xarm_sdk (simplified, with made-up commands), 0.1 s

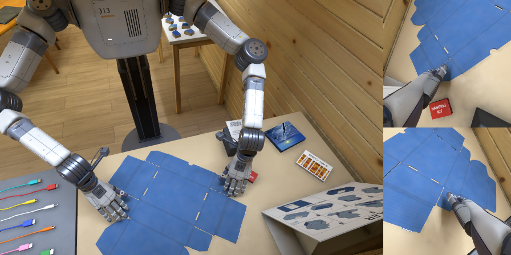R 550 -202 829, -29 -24 -93, 72 59 -37, 28, tips 55 104 74, 26 141 100, 3 154 102, -18 145 97, -40 119 90. L 585 308 844, -38 32 -87, -67 55 50, 28, tips 55 -104 74, 26 -141 101, 2 -154 101, -18 -145 98, -39 -121 87. Base. Camera 919 12 1646, -58 18 -80, 28 96 2
right.set_servo_cartesian([549.9, -202.3, 829.4, -158.3, 0.0, 129.5])
right.set_gripper_position(251)
right.move_thumb(55.4, 103.9, 74.2)
right.move_index(26.1, 140.9, 100.2)
right.move_middle(3.4, 153.6, 102.1)
right.move_ring(-17.9, 144.8, 97.3)
right.move_little(-39.5, 119.4, 89.6)
left.set_servo_cartesian([585.0, 308.4, 843.5, 150.3, 0.1, -129.7])
left.set_gripper_position(249)
left.move_thumb(55.4, -104.1, 74.2)
left.move_index(26.1, -140.6, 100.6)
left.move_middle(2.1, -153.7, 101.1)
left.move_ring(-17.8, -145.0, 97.6)
left.move_little(-39.3, -121.4, 87.3)
base.move(0.0, 0.0, 0.0)

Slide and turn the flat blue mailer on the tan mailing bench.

right.set_servo_cartesian([542.3, -209.1, 828.5, -157.9, -0.1, 129.6])
right.set_gripper_position(252)
right.move_thumb(56.2, 104.0, 73.7)
right.move_index(26.3, 143.8, 96.6)
right.move_middle(4.0, 153.0, 101.6)
right.move_ring(-18.0, 144.8, 97.3)
right.move_little(-39.9, 121.3, 87.1)
left.set_servo_cartesian([556.2, 303.6, 843.6, 150.0, -0.1, -130.0])
left.set_gripper_position(251)
left.move_thumb(55.0, -103.8, 74.2)
left.move_index(26.3, -143.4, 97.0)
left.move_middle(6.1, -153.7, 101.1)
left.move_ring(-17.7, -145.3, 97.4)
left.move_little(-40.5, -123.1, 84.7)
base.move(0.0, -0.1, 0.0)
